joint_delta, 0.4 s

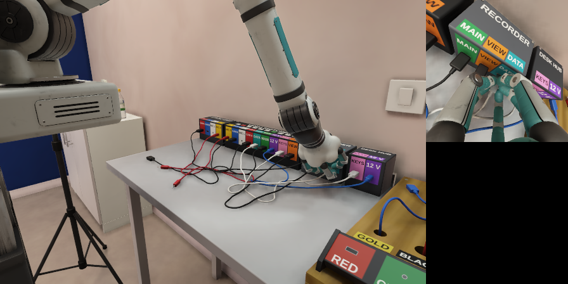R joints 36 57 99 -59 -29 140, 663 -310 61, 73 -1 -69, -25 -94 -25, 13, tips 0 -12 145, 11 -4 145, 6 10 144, -8 18 146, -18 -10 146. Torso joints 807. Base. Camera -31 -608 350, 62 72 -29, 75 -66 -3

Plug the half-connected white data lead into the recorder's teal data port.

R496497500503501501487t500510494i488503493m494490493r507483491l515509491 B500500500
